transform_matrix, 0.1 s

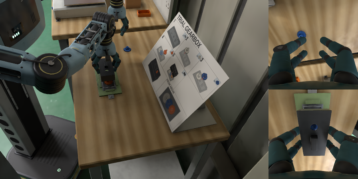R 363 137 903, 0 0 -100, -86 -51 0, 52, tips 19 -32 130, 19 36 131, -19 36 131, -19 -32 131. L 330 361 942, 0 0 -100, -95 -31 0, 30, tips 19 23 131, 19 -23 131, -19 -22 131, -19 23 131. Base. Camera 690 -567 1589, -18 66 -73, 95 31 4
right matrix: 0.511 -0.859 0.000 0.363 -0.859 -0.511 -0.004 0.137 0.003 0.002 -1.000 0.903; gripper: 0.052; thumb: 0.019 -0.032 0.130; index: 0.019 0.036 0.131; middle: -0.019 0.036 0.131; ring: -0.019 -0.032 0.131
left matrix: 0.307 -0.952 0.001 0.330 -0.952 -0.307 0.004 0.361 -0.004 -0.002 -1.000 0.942; gripper: 0.030; thumb: 0.019 0.023 0.131; index: 0.019 -0.023 0.131; middle: -0.019 -0.022 0.131; ring: -0.019 0.023 0.131
base: 0.000 0.000 0.000

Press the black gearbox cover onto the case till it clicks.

right matrix: 0.511 -0.859 -0.009 0.368 -0.859 -0.511 0.004 0.133 -0.008 0.006 -1.000 0.889; gripper: 0.037; thumb: 0.019 0.001 0.118; index: 0.019 -0.015 0.107; middle: -0.019 -0.015 0.107; ring: -0.019 0.016 0.106
left matrix: 0.307 -0.952 0.000 0.330 -0.952 -0.307 0.004 0.361 -0.004 -0.002 -1.000 0.942; ring: -0.019 0.022 0.131
